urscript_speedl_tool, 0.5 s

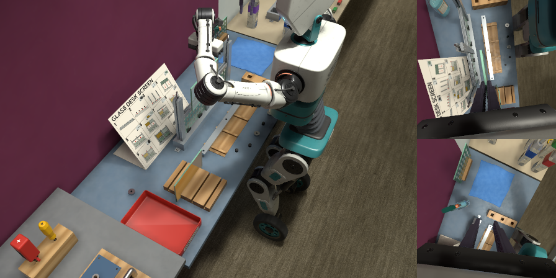R 178 990 1636, 0 100 0, 97 0 -25, 39. L -17 983 1161, 0 100 -1, 87 -1 -49, 6. Base. Camera 2108, -1 77 64, 100 1 0

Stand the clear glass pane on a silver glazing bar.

speedl(in_tool([0.000, 0.000, 0.000, 0.00, 0.00, 0.00]), a=5) # right
rq_move(178) # right
speedl(in_tool([0.203, -0.066, -0.086, 0.00, 0.00, 0.00]), a=5) # left
rq_move(255) # left
set_base([0.000, 0.000, 0.000])
